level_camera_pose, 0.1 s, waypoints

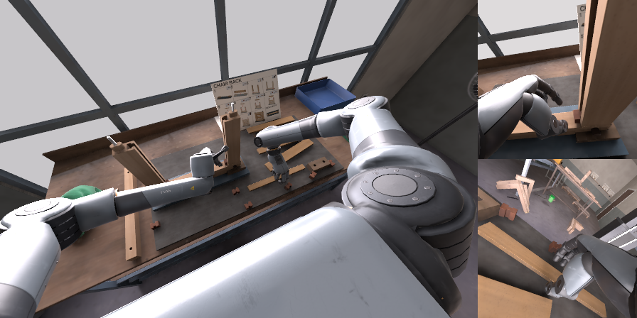R 199 703 393, 1 100 -3, 40 -4 -92, 45, tips 17 16 124, 26 77 125, 6 77 125, -13 40 67. L -100 608 415, 38 90 22, 64 -8 -77, 18, tips 17 -22 123, 26 -70 125, 6 -44 75, -13 -41 66. Base. Head -24 55. Camera 742, 0 82 57, 100 0 0
R550676348501600497540496408045t500500500i500500500m500500500r500500500 L475652354538590522564492423018t500500500i500500500m500500500r500500500 B500500500 E500500

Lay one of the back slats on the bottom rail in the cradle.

R550679348501600496539496408043t500501500m500499500 Li499501500 E502499
